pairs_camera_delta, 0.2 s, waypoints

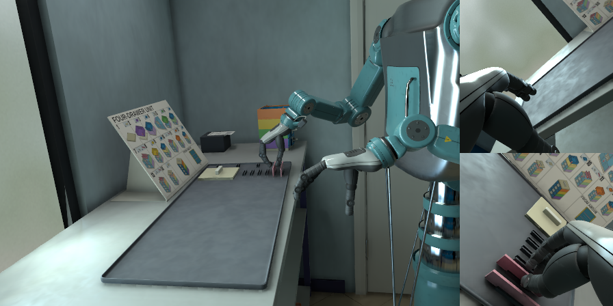R 147 34 1265, 9 97 24, -97 4 23, 9, tips 15 35 125, 21 59 125, 4 58 125. L 198 102 787, -33 91 23, 94 33 5, 96, tips 15 12 123, 21 -106 124, 4 -106 125. Base. Camera 1184, -9 -97 -23

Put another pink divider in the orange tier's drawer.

R: position x=+1 y=+7 z=+2 rotation rx=+0.0 ry=+0.0 rz=+0.1 grip=-1 thumb thumb_x=+0 thumb_y=-1 thumb_z=-1 index index_x=+0 index_y=+0 index_z=+0 middle middle_x=+0 middle_y=+0 middle_z=+1 | L: position x=+0 y=+0 z=+0 | base forward=+0 left=+0 turn_left=+0.0
